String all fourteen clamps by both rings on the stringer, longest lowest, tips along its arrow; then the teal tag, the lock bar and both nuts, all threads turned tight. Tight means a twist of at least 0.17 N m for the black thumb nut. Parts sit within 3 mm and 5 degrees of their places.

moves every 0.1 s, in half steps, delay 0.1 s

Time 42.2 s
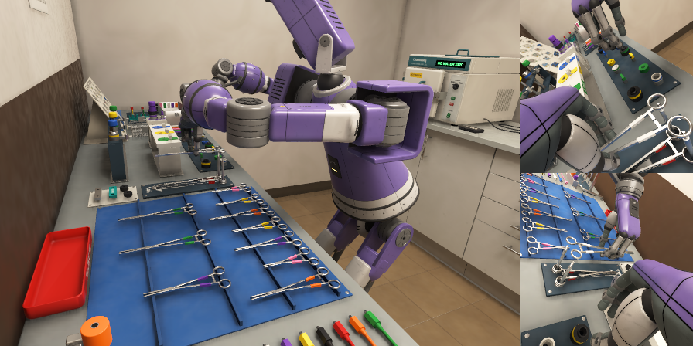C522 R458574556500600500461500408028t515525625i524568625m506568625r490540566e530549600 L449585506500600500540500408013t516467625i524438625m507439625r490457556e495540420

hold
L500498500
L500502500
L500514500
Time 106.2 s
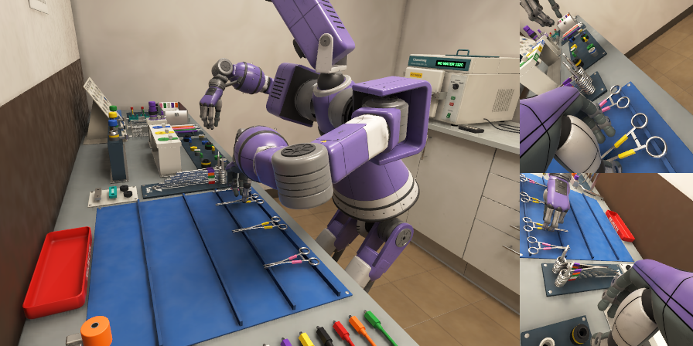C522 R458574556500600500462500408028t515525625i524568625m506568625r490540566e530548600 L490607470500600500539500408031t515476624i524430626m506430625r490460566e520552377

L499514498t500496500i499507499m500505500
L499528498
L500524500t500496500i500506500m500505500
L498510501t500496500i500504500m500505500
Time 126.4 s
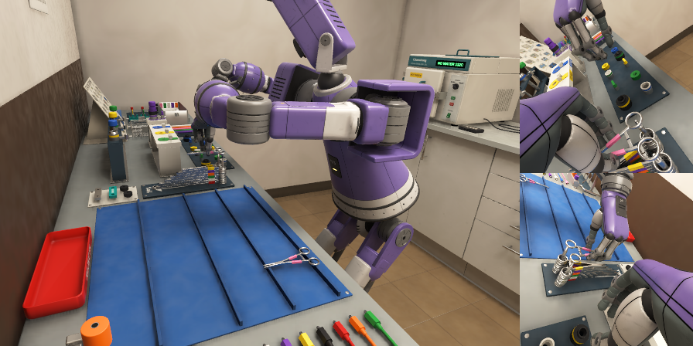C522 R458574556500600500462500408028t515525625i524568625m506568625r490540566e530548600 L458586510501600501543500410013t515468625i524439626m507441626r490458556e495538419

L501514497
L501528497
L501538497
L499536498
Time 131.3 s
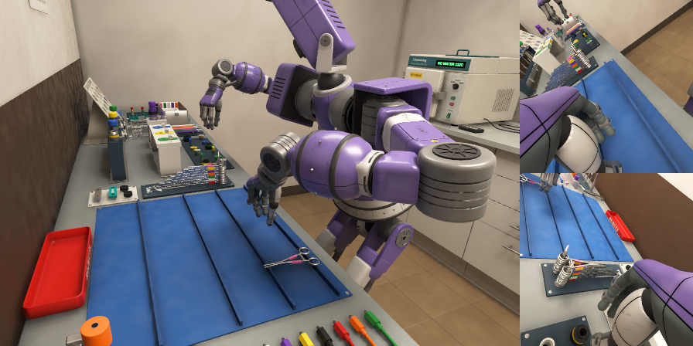C522 R458574556500600500462500408028t515525625i524568625m506568625r490540566e530548600 L508599423500600500539500408032t515477624i524430626m507430626r490460566e570544355

L555516403
L552522406498500501500
L541532430
L525536454
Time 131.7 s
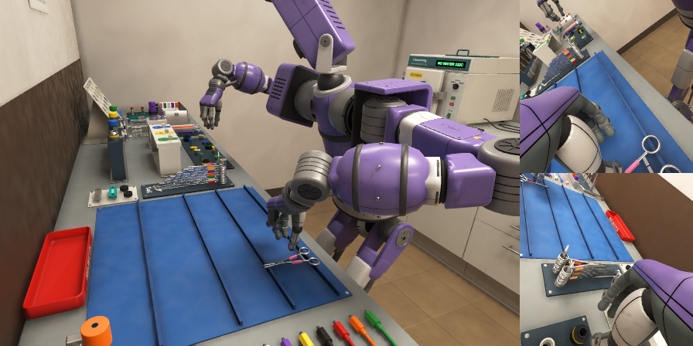C522 R458574556500600500462500408028t515525625i524568625m506568625r490540566e530549600 L519603403499600500539500408032t515477624i524430626m507430626r490460566e593542358

L510524478
hold
L500500500
hold
L500502500t500498500i499504500m500503500
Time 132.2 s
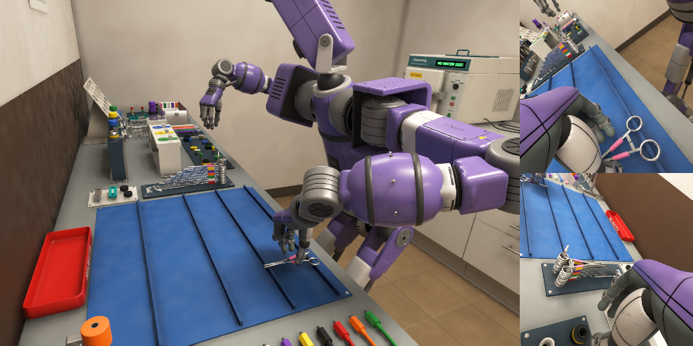C522 R458574556500600500462500408028t515525625i524568625m506568625r490540566e530549600 L522607399500600500539500408032t515477624i524430626m507430626r490460566e597542359

L498516501t500495500i499507500m500506500
L498530501
L498524501t500496500i500507499m500506499
Lt500496500i500507499m500506499
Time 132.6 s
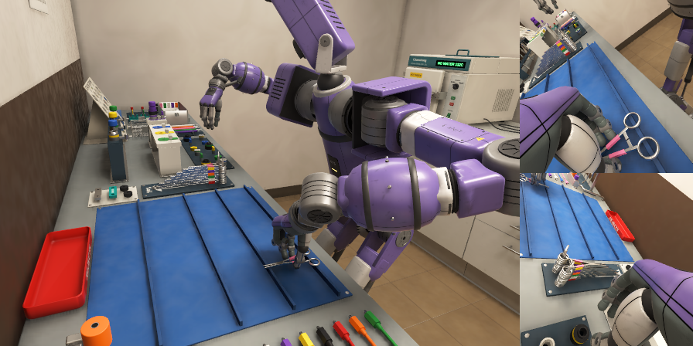C522 R458574556500600500462500408028t515525625i524568625m506568625r490540566e530549600 L521611399500600500539500408022t515472624i523436626m507435626r490460566e596543359

Lt500496500i500506500m500505500
Lt500501500i500499500m500504500
Li500499500m500504501
Lm500505500
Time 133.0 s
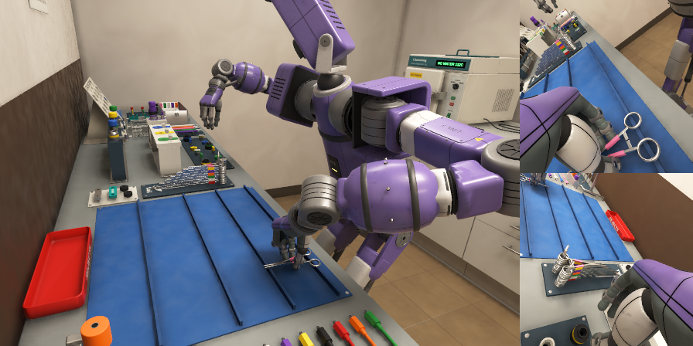C522 R458574556500600500462500408028t515525625i524568625m506568625r490540566e530549600 L521611399500600500539500408017t515472625i524439626m507441625r490460566e596543359

Lm500505500
Lt500494499i500503499m500501499
Lt500491499i499504499m500501499r500500498
Lt500491498r500500497
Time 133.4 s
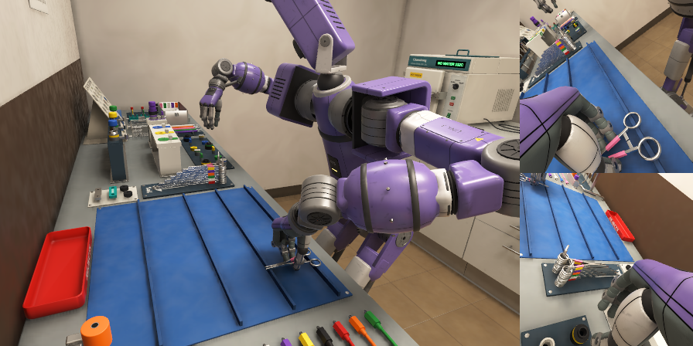C522 R458574556500600500462500408028t515525625i524568625m506568625r490540566e530549600 L521611399500600500539500408015t515472624i524439625m507444626r490460566e596543359

Li499504499m499503498
Lr500500497
L500496500r500500497
L497472505t501493498
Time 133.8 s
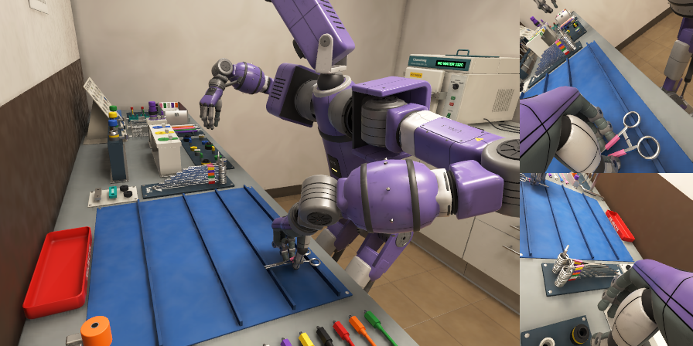C522 R458574556500600500462500408028t515525625i524568625m506568625r490540566e530549600 L521611399500600500539500408014t515471624i523440626m506443625r490460562e596543359

L492446513t501492498r500499497
L476444543
L460458572r500499498
L449470590i500505498r500499498
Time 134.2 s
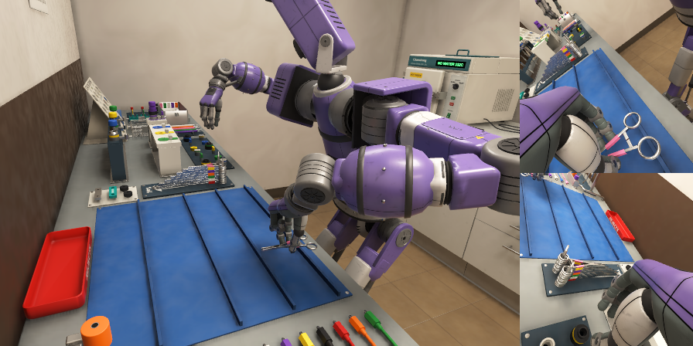C522 R458574556500600500462500408028t515525625i524568625m506568625r490540566e530549600 L518602405500600499539499408014t515471624i523440626m506443625r490459558e594542358

L446476595m500504498
L447480592t500491498r500499498
L446480595t500490498r500499499e382496500
L448480594e378492511
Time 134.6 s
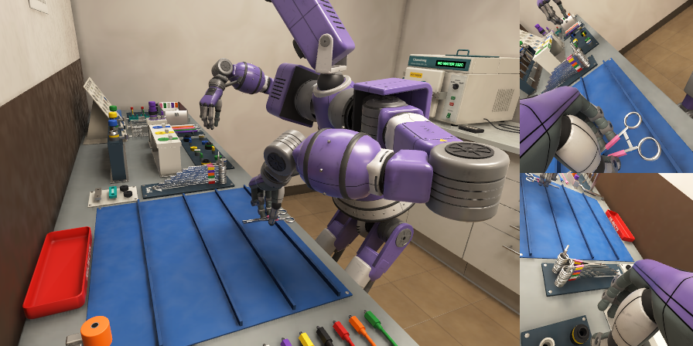C522 R458574556500600500462500408028t515525625i524568625m506568625r490540566e530549600 L507597424501600499539499408014t515471624i524440625m506443625r490458556e574544355

L447478597e376490520
L448480594e378492532
L447480592e383490541
L446480595e387490548
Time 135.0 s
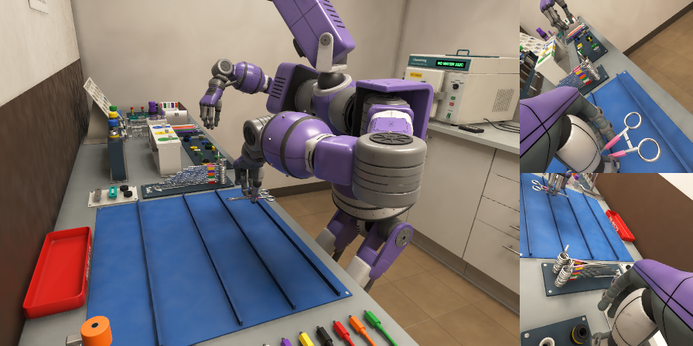C522 R458574556500600500462500408028t515525625i524568625m506568625r490540566e530548600 L496593444501600499538499408014t514470624i524440625m506443625r490457556e548542359

L447480592e395488559
L448480594e400486567
L447480592e410486573
L445478593t502490498i499505499e418486578
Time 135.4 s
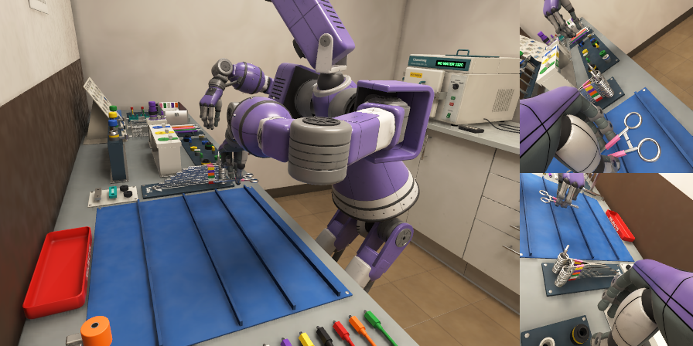C522 R458574556500600500462500408028t515525625i524568625m506568625r490540566e530548600 L485589464501600499539499408014t514470624i524440625m506443625r490457556e524539371

L447478592e425486582
L447480592e433486586
L448482594
L445482593
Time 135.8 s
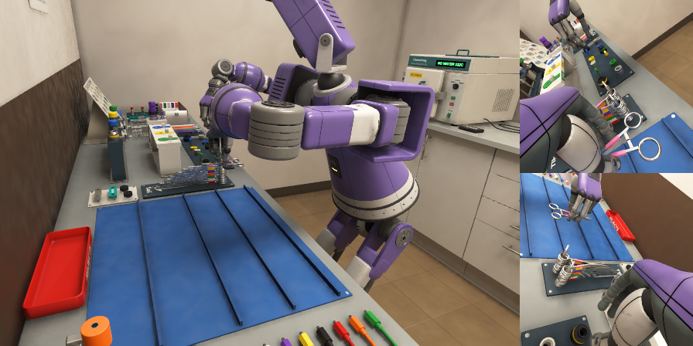C522 R458574556500600500462500408028t515525625i524568625m506568625r490540566e530548600 L474584484501600499539499408014t515470625i524440626m506443625r490457556e508536389

L445488593
L445496593501502502500e461496601
L449504590
L460516567
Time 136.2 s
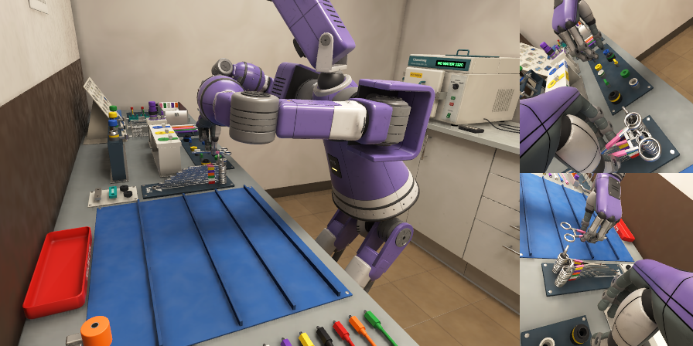C522 R458574556500600500462500408028t515525625i524568625m506568625r490540566e530548600 L462582503501600499538499407014t515470625i524440626m506443625r490457556e498535409

L477526539
L489522512
hold
hold
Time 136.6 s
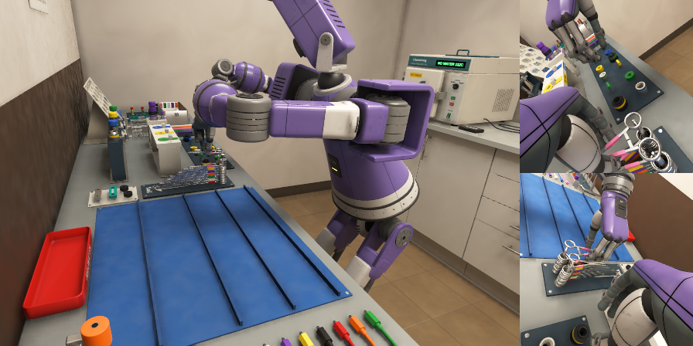C522 R458574556500600500462500408028t515525625i524568625m506568625r490540566e530548600 L458586511500600499538499407014t515470625i524440626m506443625r490457556e495538420

hold
L498514501
L499526503t501490497i499506498m500503499
L501534502
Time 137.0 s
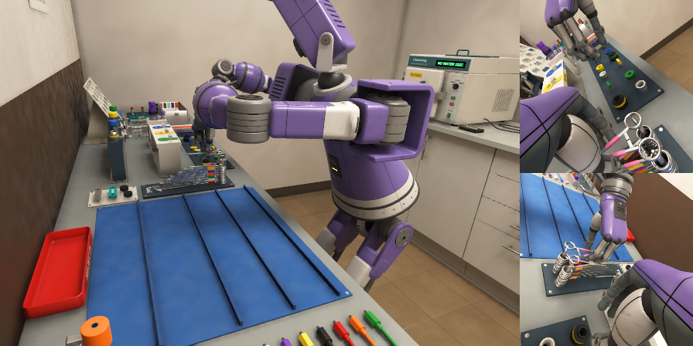C522 R458574556500600500462500408028t515525625i524568625m506568625r490540566e530548600 L458588511500600499538499407014t515470625i524440626m506443625r490457556e495538420

L500530500
L500520500
hold
hold
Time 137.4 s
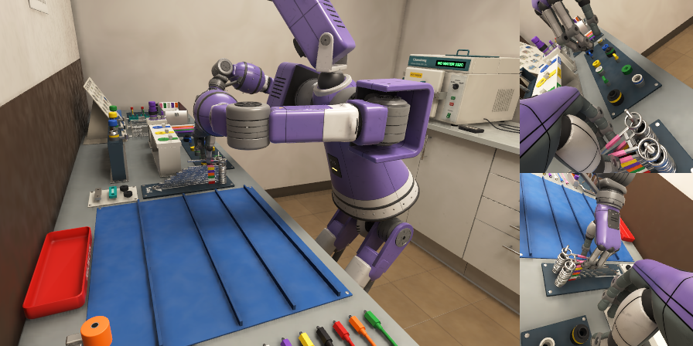C522 R458574556500600500462500408028t515525625i524568625m506568625r490540566e530548600 L458593511500600499538499407014t515470624i524440625m506443625r490457556e495542420

hold
L501512497501496497500
L501522497503494495500
L499518498503494495500
hold
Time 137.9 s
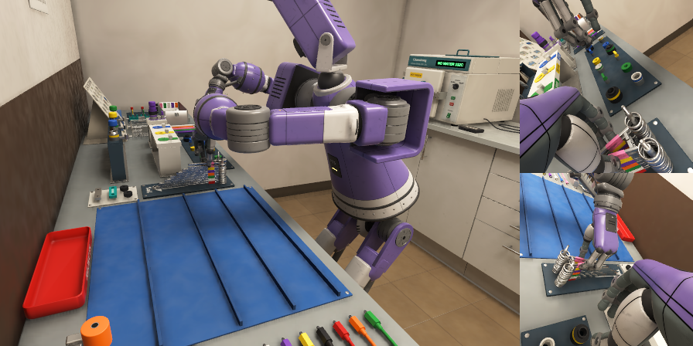C522 R458574556500600500462500408028t515525625i524568625m506568625r490540566e530548600 L458596511502600501540500408014t515470624i524440625m506443625r490457556e495543420

hold
hold
Lt501495499i499503499m500502499
Lt501500500i500500501m500501500
Lt500501500i500499500m500499500
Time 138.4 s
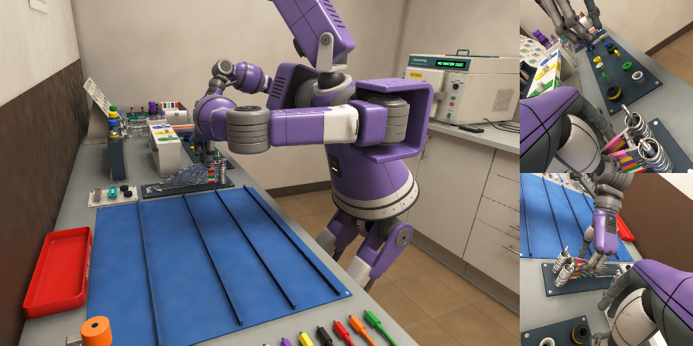C522 R458574556500600500462500408028t515525625i524568625m506568625r490540566e530548600 L458596511503600501541500409014t515470624i524440626m506442625r490457556e495544420

Lt500501500i500499500m500498500
Lt500502500i500498499m500497500
Lt500503500i500497500m500497500
Lt500507500i500492500m500489500r500501504
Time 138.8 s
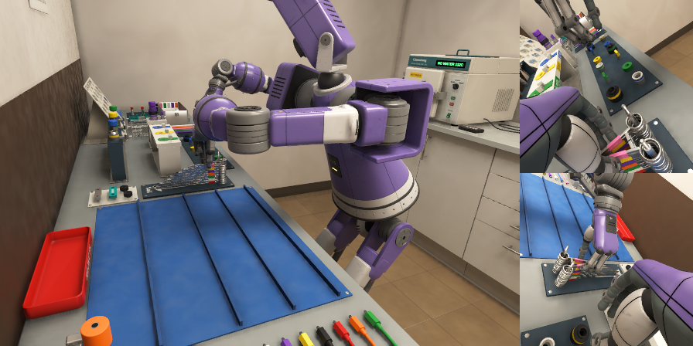C522 R458574556500600500462500408028t515525625i524568625m506568625r490540566e530548600 L458596511503600501541500409019t515473625i524438626m506440626r490457556e495544420

Lt500504500i500493500r500502506
Lt500501500m500493500r500503507
Lr500501505
Lr500500504
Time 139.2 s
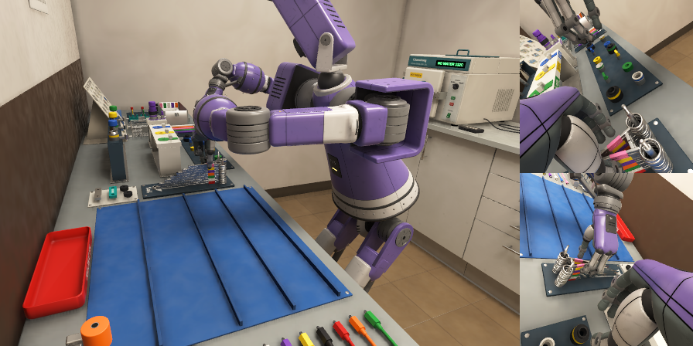C522 R458574556500600500462500408028t515525625i524568625m506568625r490540566e530548600 L458596511503600501541500409032t515477625i524430626m507430626r490460563e495544420

hold
hold
hold
L502486499
L503460497e500470494
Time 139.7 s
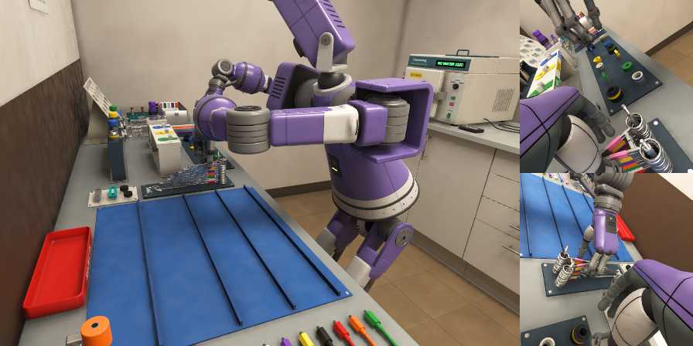C522 R458574556500600500462500408028t515525625i524568625m506568625r490540566e530548600 L458596511503600501541500409031t515476625i524430626m507430626r490459566e495544420

L508436487501494502500
L520426471499486503500
L534426454499480503500
L542430441499476503500
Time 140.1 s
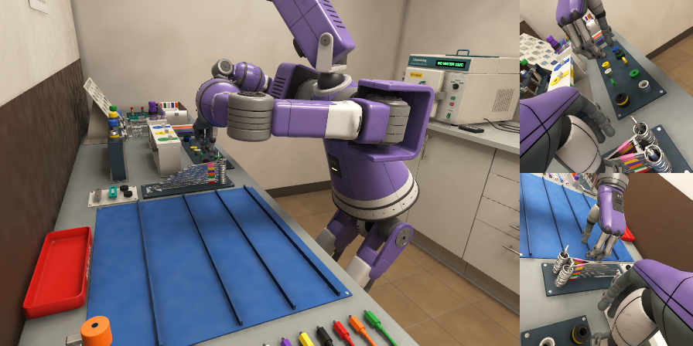C522 R458574556500600500462500408028t515525625i524568625m506568625r490540566e530548600 L461583507501600501547500412031t515476625i524430626m507430626r490459566e496536416

L539446444498476501500
L530458457498480501500e523456459
L519476475498488501500
L507490489
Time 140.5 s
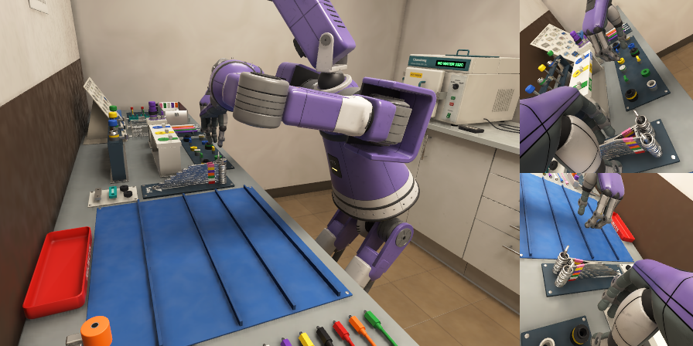C522 R458574556500600500462500408028t515525625i524568625m506568625r490540566e530548600 L468572496499600500560501420031t515476625i524430626m507430626r490459566e501526404

hold
L500500500499500498500
L500500500
hold
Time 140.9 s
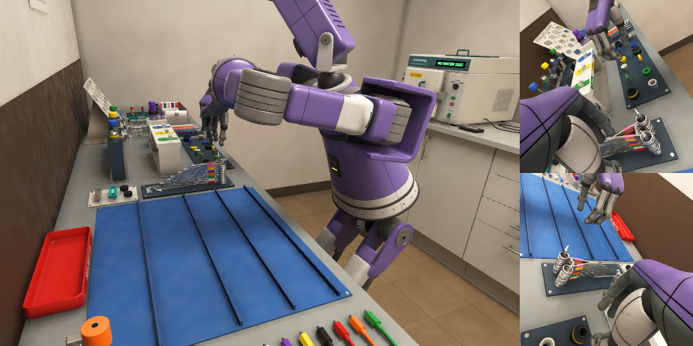C522 R458574556500600500462500408028t515525625i524568625m506568625r490540566e530548600 L469572495500600500561500421031t515476625i524430626m507430626r490459566e502524403

B500501500
B501506500
B502513500
B503519500
B503525500
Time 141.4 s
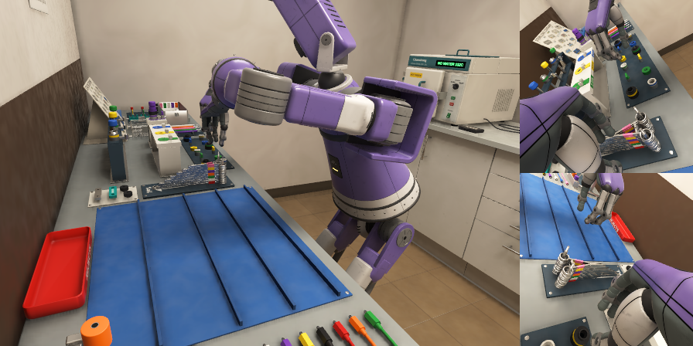C522 R458575554500600500462500408028t515525625i524568625m506568625r490540566e531548598 L469572494500600499561499421031t515476625i524430626m507430626r490459566e503524401

B504529499
B504533499
B505535499
B505536500
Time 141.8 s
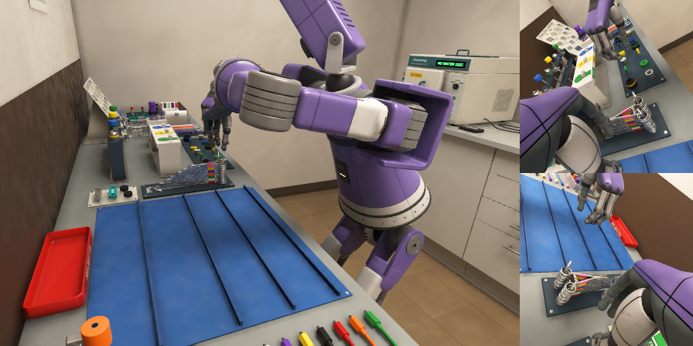C522 R461574542500600500462500408028t515525625i524568625m506568625r490540566e534548586 L473572482500600499561500421031t515476625i524430626m507430626r490459566e506524389

B505536500
B505534500
B504530499
B504527499
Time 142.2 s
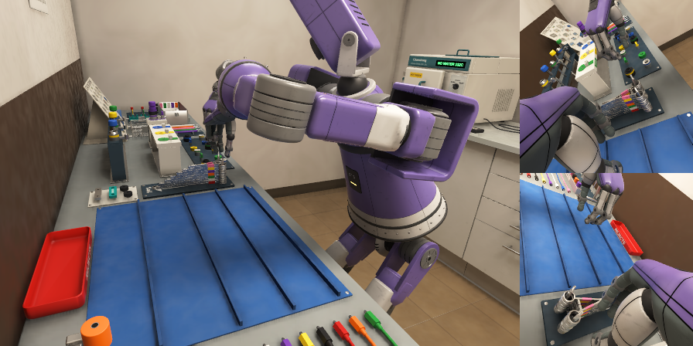C522 R465574527500600500462500408028t515525625i524568625m506568625r490540566e538548572 L477572467500600500561500421031t515476625i524430626m507430626r490459566e509524375

B503522500
B502516500
B501509500
hold
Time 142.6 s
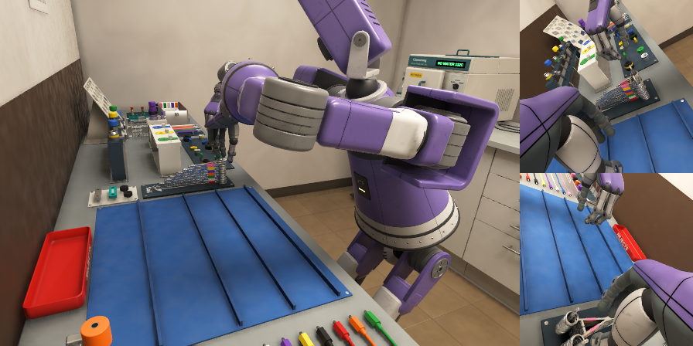C522 R468574518500600500462500408028t515525625i524568625m506568625r490540566e541548562 L479572458500600500561500421031t515476625i524430626m507430626r490459566e512524366

hold
hold
hold
hold
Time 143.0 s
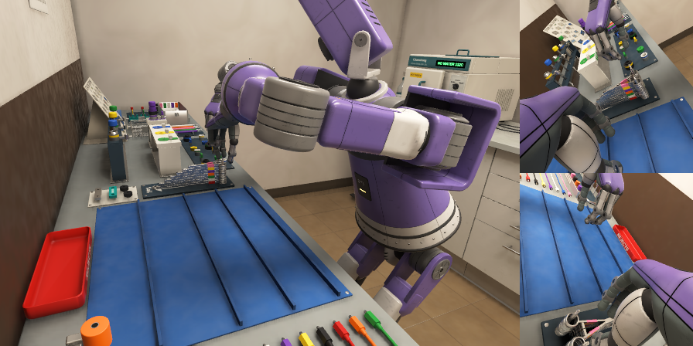C522 R468574518500600500462500408028t515525625i524568625m506568625r490540566e541548562 L479572458500600500561500421031t515476625i524430626m507430626r490459566e512524365

R473508488500508500500
R444518476500516500500
R421528462500522500500
R409532458500526500500
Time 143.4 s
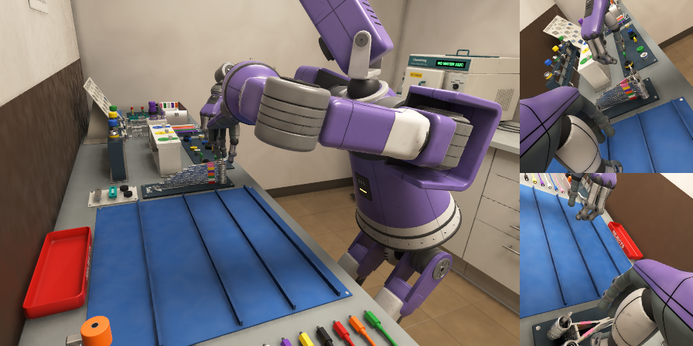C522 R463576515500600500457500410028t515525625i524568625m506568625r490540566e537547561 L479572458500600500561500421031t515476625i524430626m507430626r490459566e512524365

R406532456500528500500
R404532455501528502500
R406532454501528502500
R403532453501530502500
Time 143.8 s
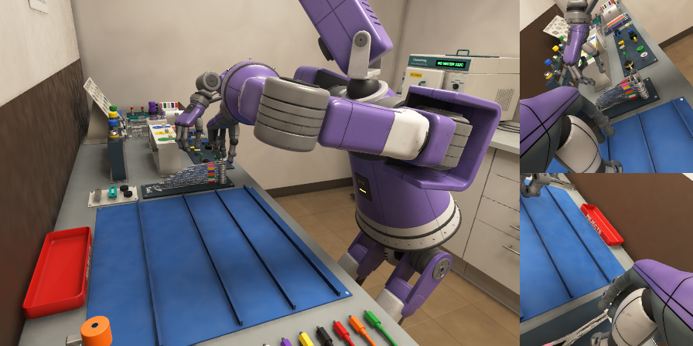C522 R444583506501600500440500420028t515525625i524568625m506568625r490540566e522543558 L479572457500600500561500421031t515476625i524430626m507430626r490459566e512524365

R402532456501530502500
R405532457501528502500
R404532455501528502500
R404532455501528502500
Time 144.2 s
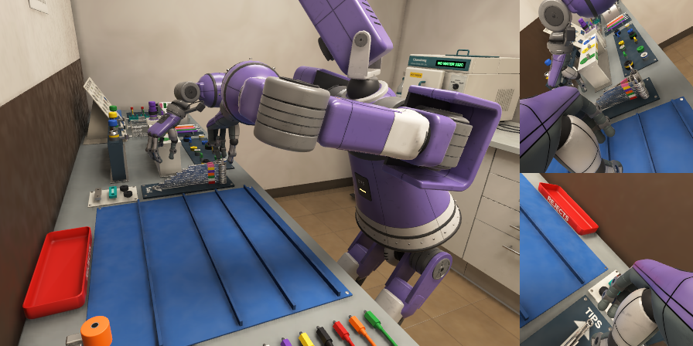C522 R424589497501600500425501434028t515525625i524568625m506568625r490540566e504539551 L479572457500600500561500421031t515476625i524430626m507430626r490459566e512524365

R404532455499528503500e420478433
R402534456501530502500e423478422
R405536457501528502500e424488413
R411544459501524502500e431500409
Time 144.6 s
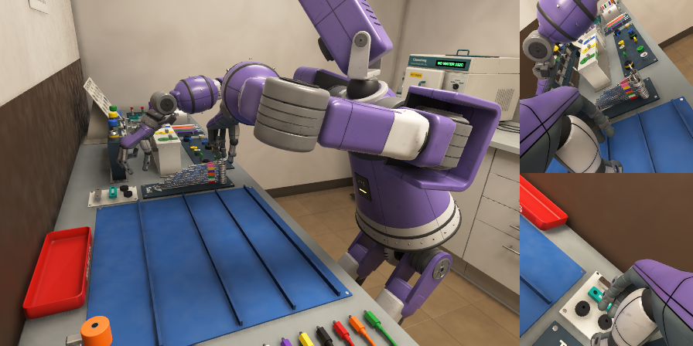C522 R404596488501600500413501450028t515525625i524568625m506568625r490540566e488534536 L479572457500600500561500421031t515476625i524430626m507430626r490459566e512524365

R433546469501516502500e448506422
R458540480501508502500
R481526491501504502500
R494510500
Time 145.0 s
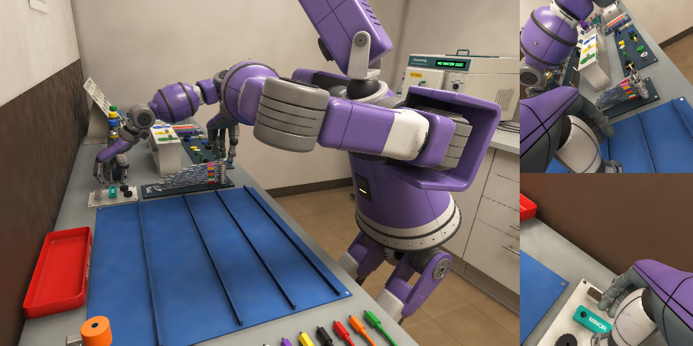C522 R390605481501600500408501460028t515525625i524568625m506568625r490540566e476535521 L479572457500600500561500421031t515476625i524430626m507430626r490459566e512524365

hold
hold
R500512500
R500522500
